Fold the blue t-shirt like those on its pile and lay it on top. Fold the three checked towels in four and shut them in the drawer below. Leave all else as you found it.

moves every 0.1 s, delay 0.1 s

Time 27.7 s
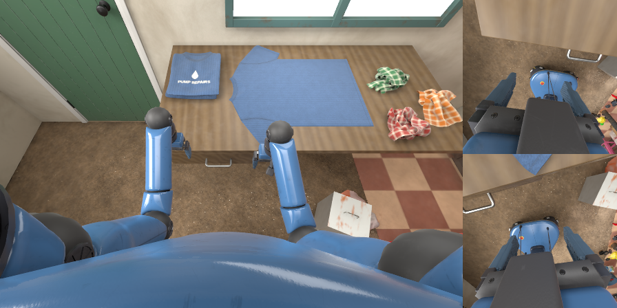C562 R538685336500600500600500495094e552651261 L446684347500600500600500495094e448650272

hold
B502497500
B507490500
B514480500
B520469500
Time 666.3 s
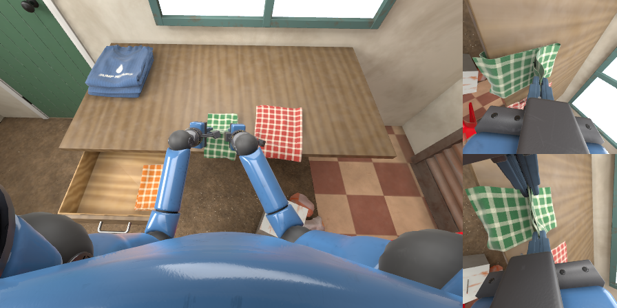C562 R502680372480568571505429570003e548651258 L479680373530568567505429570006e449653255

R499510487502500500500 L500510488502500499500
R500510488502500499500 L500509488502500500500
R500510489502500500500 L500509489502500500500
R500509489502500500500 L500509489502500500500
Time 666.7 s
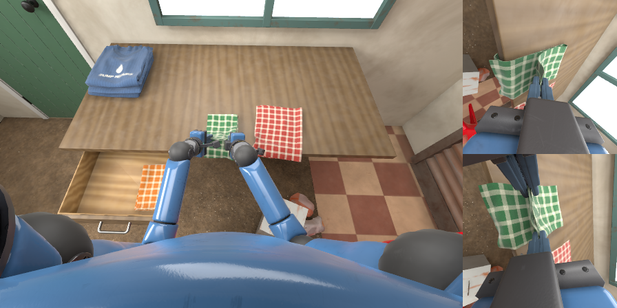C562 R501684367481566573504427568003e551652253 L479685368531566569505427568006e448653248

R500508490 L500509490502500500500
R500508490502500500500 L499508490
R500508491 L499507491501500500500
R500507492502500500500 L500507491502500500500
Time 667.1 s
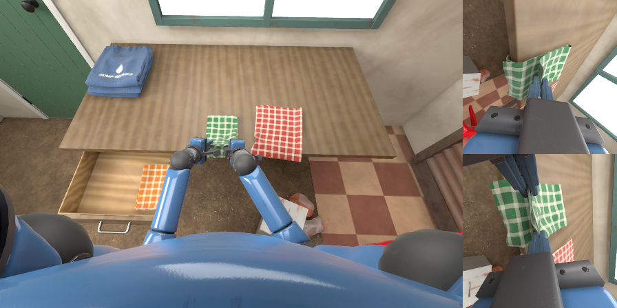C562 R501688362480564575505425566003e553653249 L479688364531564571505425566006e447653243

R500506492 L500506492
R499505493501500500500 L499505493501500500500
R499503496 L500503496
L500501499
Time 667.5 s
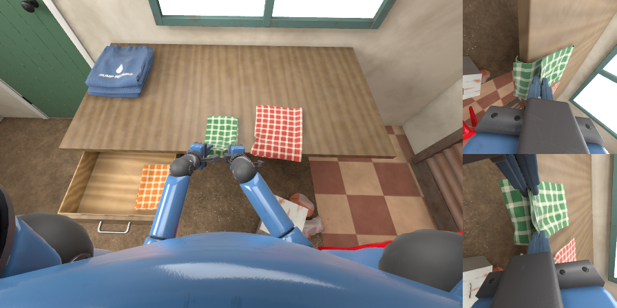C562 R501691359481562576504423564003e554653246 L479691361531562572505424564006e446652240

hold
hold
R501501498502500500500 L500502498503500500500
R501503494505500500500 L500504495505500500500
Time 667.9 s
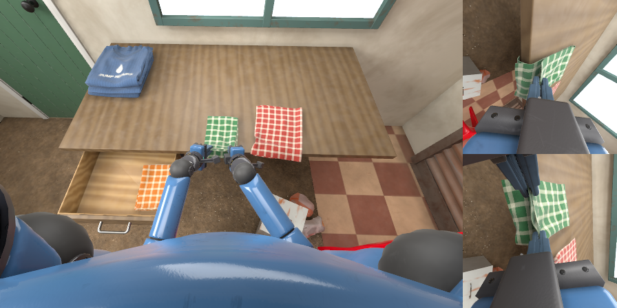C562 R501691359481562576504423563003e555653245 L479692360531561573505423563006e446652239

R500506492507500499500 L500505492506500499500
R500506491507500499500 L500505491507500499500
R500505492507500500500 L500506491507500500500
R500504494506500500500 L500505493506500500500
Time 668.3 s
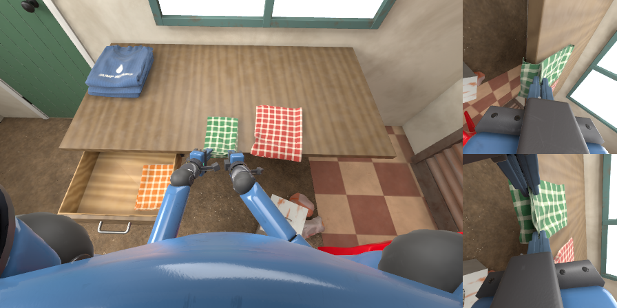C562 R501694355481554582504417555003e557653242 L479694357531554579504417555006e445651233

R500503496
hold
hold
hold
R500499500500500500510 L500499500500500500510
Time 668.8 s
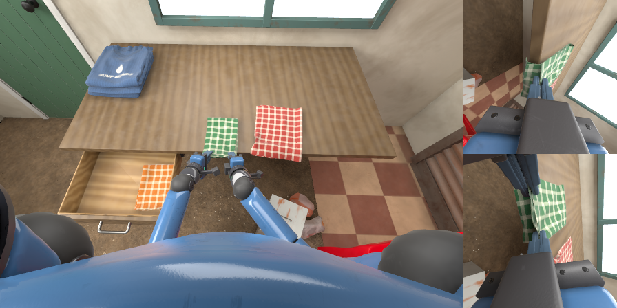C562 R501695354481552584504415553003e558653240 L479695356531551580504415553006e444651232

R500499500500500500506 L500499499500500500503
hold
L500500500
hold
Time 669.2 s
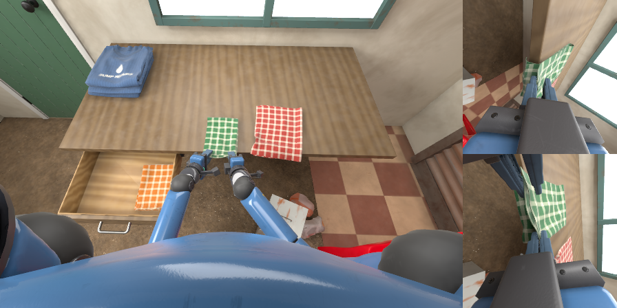C562 R501694354481552584504415553007e558653241 L479695356531551580504415553009e444651232

hold
R500500500500500500507 L500500500500500500507
R500499500
L500499500
hold
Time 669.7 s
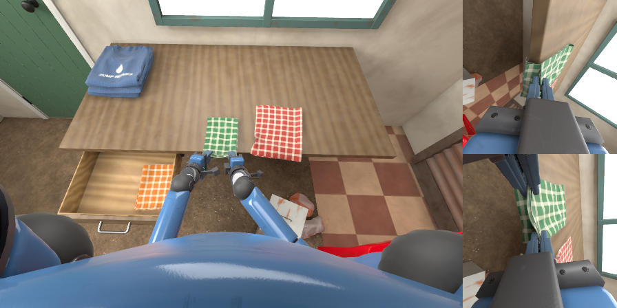C562 R501694354481552584504415553007e558653240 L479695356531552580504415553015e444651232

hold
hold
R500500500500500500506 L500500500500500500506
hold
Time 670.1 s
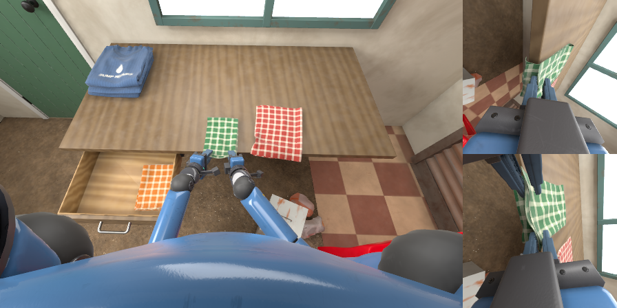C562 R501694354481552584504415553020e558653240 L479695356531552580504415553021e444651232

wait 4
R500499499500500500504 L500499499500500500504
R500498498 L500498497
R501497496500500500506 L498496494500500500506
R502495493 L497493492
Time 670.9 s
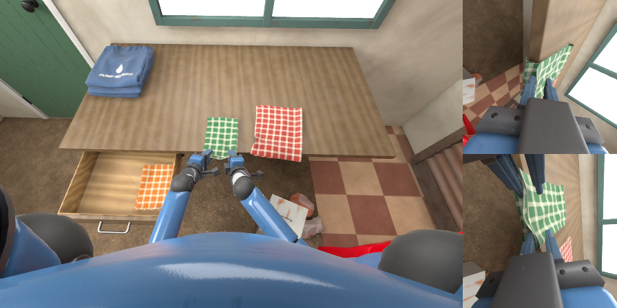C562 R501694353481552584504415553026e558653240 L478694355531552580504415553021e444651230

R502494491 L496492490500500500508
R502493491 L496492489
R502494492501500500505 L496493489501500500503
R501497493502500500500 L496495492502500500500
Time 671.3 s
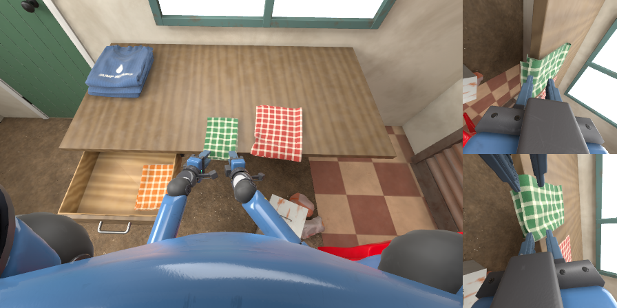C562 R502691350481551584504415553031e561652237 L476690350531551580504415553032e443649225

R501499495504501499505 L498498495504501499505
R501499497507502499500 L499499496508502499500
R500501498509502499505 L499501497510503499505
R500503498510502499500 L499503497510503498500
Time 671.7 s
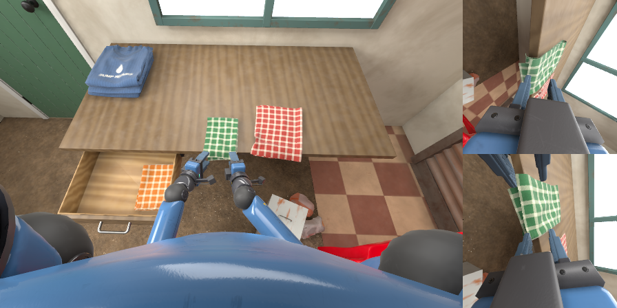C562 R503691348484543589503410544041e563652235 L476690348534542584504410544042e444648222

R500504498510502498505 L499504498509502498505
R500505498509502498500 L499505498508502499500
R499505498508502499505 L499505498508502499505
R499506499508502499500 L499506499508502499500
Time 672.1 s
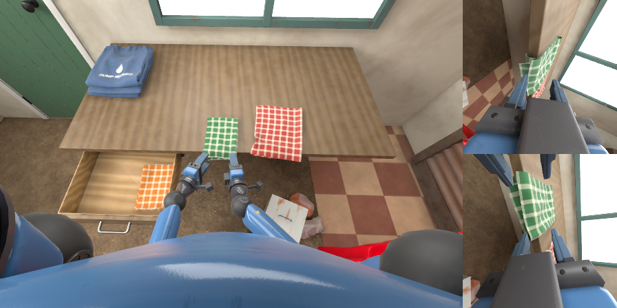C562 R502693347488531594502405532051e563652236 L475692347538530587503405532052e445648221

R499507499508502499500 L500508499508502499500
R499508499508502499505 L500509499508502499505
R499510499509502499500 L500511499509502499500
R499513499509502499506 L500513499510502499505
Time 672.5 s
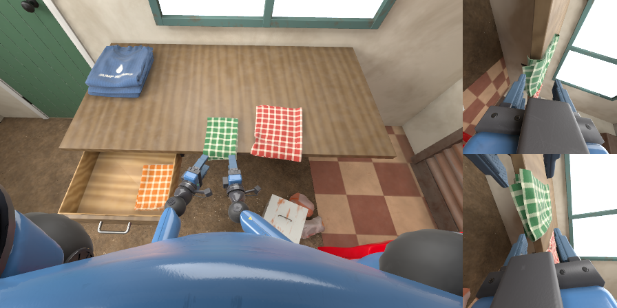C562 R502697347491519598501402519056e560653239 L475697347541519589502402520057e446649223

R498514500509502499500 L500515499510502499500
R498511500507502499500 L499512500508501499500
R499505500504501500500
R500501500501500500500
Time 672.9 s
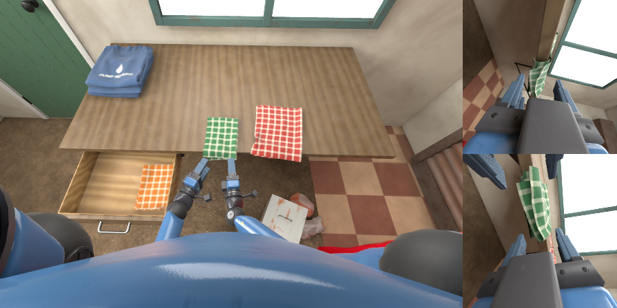C562 R501701346493509599501400509062e556653244 L475701346542508590501400509062e447650228

hold
hold
R500500500
R500500501 L500500501500500500503
R499501505 L502501505
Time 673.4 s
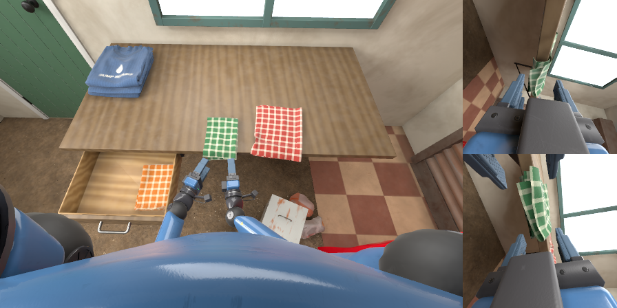C562 R501701347493509599500400509062e556653244 L475701347542509590501400509062e447650228

R499501509500500500504 L504501509500500500505
R500501513 L504502513
R499502515500500500506 L504502515
R499502516 L505502516
